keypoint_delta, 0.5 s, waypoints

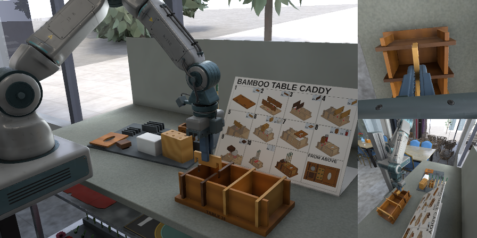R 49 422 927, 0 100 0, 65 0 76, 7. Base. Camera 1345, -2 32 95, 100 7 0

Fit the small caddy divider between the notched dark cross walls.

R500528499500499504494499498 B500500500
